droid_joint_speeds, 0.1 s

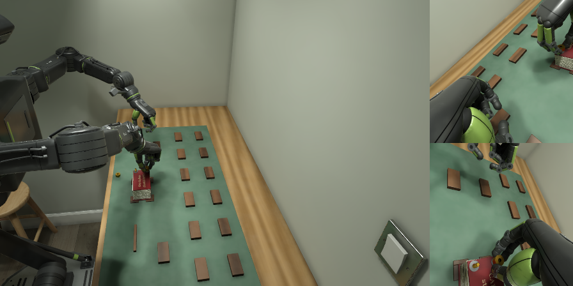R joints 107 20 -118 107 71 -35 47, 446 44 899, -1 0 -100, 59 80 0, 8, tips 13 35 124, 24 57 125, 6 59 125, -10 43 56, -22 42 51. L joints 95 76 -101 117 89 -45 18, 440 251 923, -9 -19 -98, -89 45 0, 9, tips 18 -30 107, 18 -64 108, 7 -43 74, -10 -40 66, -21 -39 59. Torso joints 380. Base. Camera 482 -881 1587, 19 82 -53, 98 -19 6

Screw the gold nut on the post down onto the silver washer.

[-0.29, -0.24, 0.41, 0.19, -0.72, -1.42, 1.86, 1.00, 0.000, 0.000, 0.000, 0.000, 0.000, 0.000, 0.000, 0.000, 0.000, 0.000, 0.000, 0.000, 0.000, 0.000, 0.000, 0.00, 0.01, 0.00, 0.00, 0.01, 0.01, -0.02, 0.91, 0.000, 0.000, 0.000, 0.000, 0.000, 0.000, 0.000, 0.000, 0.000, 0.000, 0.000, 0.000, 0.000, 0.000, 0.000, 0.000, 0.000, 0.000, 0.00]
